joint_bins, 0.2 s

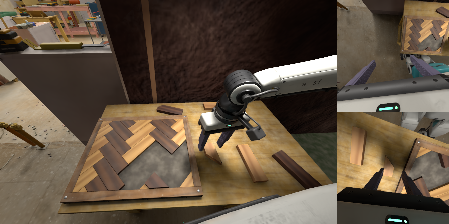R joints 119 57 -125 133 -85 72 73, 330 -228 75, 0 1 -100, 5 100 1, 67. L joints -7 138 32 79 137 -112 16, 360 377 449, 0 0 -100, 0 -100 0, 128. Torso joints 380. Base. Head -14 46. Camera 148 -20 490, 68 -17 -72, -24 -97 0

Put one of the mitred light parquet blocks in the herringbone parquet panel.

116 140 132 125 118 132 128 133 128 128 128 129 128 128 128 255 128 128 128 128 128 128
